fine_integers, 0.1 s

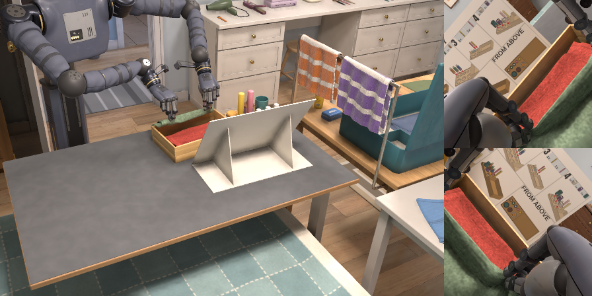R 494 133 118, 22 -5 -97, 97 12 21, 0, tips 16 38 125, 25 48 125, 6 50 126, -10 43 56, -22 42 51. L 527 297 117, 21 -4 -98, -85 48 -21, 0, tips 15 -37 125, 26 -48 125, 6 -49 125, -10 -43 56, -22 -42 51. Base. Camera 1759 -909 1004, -58 62 -53, 71 70 3
49440,13292,11822,19564,21983,1655,0,1577,3824,12521,2500,4838,12510,576,5050,12573,-1010,4273,5616,-2187,4185,5102,52702,29734,11736,-15024,25626,-2181,0,1548,-3738,12459,2601,-4786,12495,637,-4934,12504,-1004,-4345,5566,-2185,-4177,5052,0,0,0

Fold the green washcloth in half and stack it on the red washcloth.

51098,12939,11019,19344,21735,1916,0,1934,7283,10809,1883,3292,11762,465,3490,11623,-1062,4215,5575,-2121,4103,5162,54405,29516,10935,-14817,25274,-2631,0,1868,-6973,10948,1813,-3313,11799,455,-3601,11663,-1017,-4371,5550,-2145,-4177,5048,2,0,2
